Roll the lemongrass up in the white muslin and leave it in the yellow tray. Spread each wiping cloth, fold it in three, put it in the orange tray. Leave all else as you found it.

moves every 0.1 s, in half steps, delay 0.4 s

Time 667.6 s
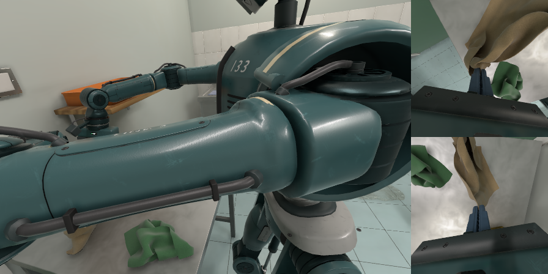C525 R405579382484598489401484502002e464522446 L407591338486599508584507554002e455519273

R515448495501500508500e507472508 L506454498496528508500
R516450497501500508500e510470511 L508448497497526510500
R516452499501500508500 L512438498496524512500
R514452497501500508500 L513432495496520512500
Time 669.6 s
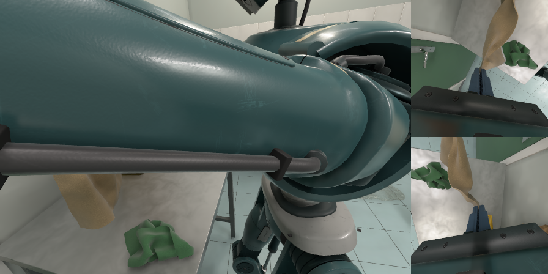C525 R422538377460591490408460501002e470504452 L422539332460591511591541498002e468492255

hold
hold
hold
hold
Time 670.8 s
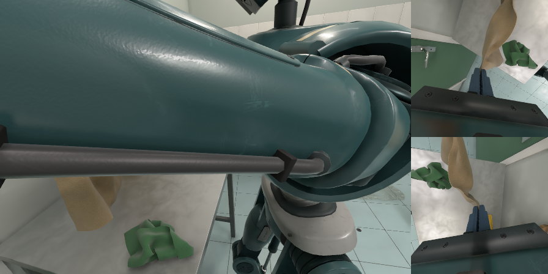C525 R423538377460591490408460501002e470503452 L422538332460591511591541498002e468492255

hold
hold
hold
hold
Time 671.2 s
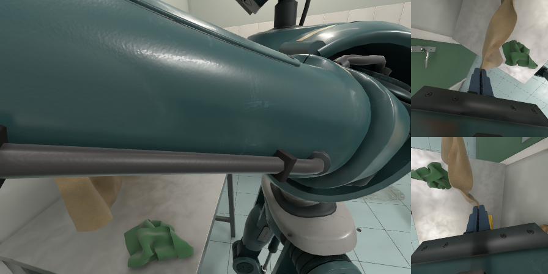C525 R423538377460591490408460501002e470503452 L422538332460591511591541498002e468492255

hold
hold
hold
hold
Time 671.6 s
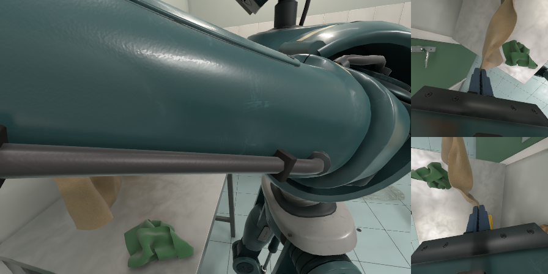C525 R423538377460591490408460501002e470503452 L422538332460591511591541498002e468492255

hold
hold
hold
hold
hold
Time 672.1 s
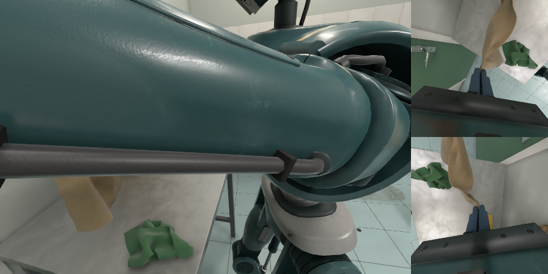C525 R423538377460591490408460501002e470503452 L422538332460591511591541498002e468492255

hold
R501500504 L501500497
R500498506499498503500 L500500494
R501498510 L499498490503500501500
R500500513498498501500e511498513 L499498490
R500500513 L501498489
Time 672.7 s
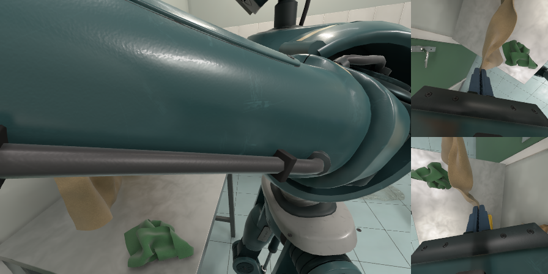C525 R423538377460591490408460501002e471503452 L422538332460591511591541498002e469492255

R501500515498500501500 L500498487502500499500
R501500515496500501500 L500498487
R500500513 L498498488502502499500
R501500510498498501500 L499498490
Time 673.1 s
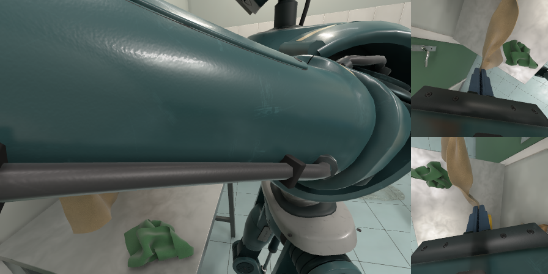C525 R423538380459591489409459501002e473503455 L422538330459590512591541499002e470493252

R501500508 L499500492502500499500
hold
hold
hold
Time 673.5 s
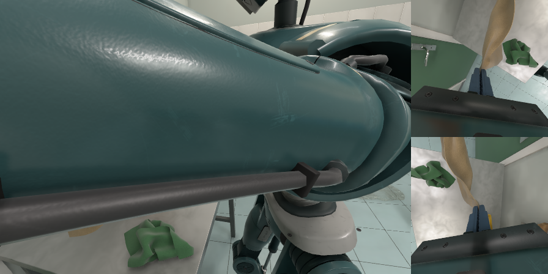C525 R423538383459590487409459501002e475505458 L422537328460591514591541499002e471494250

hold
hold
hold
hold
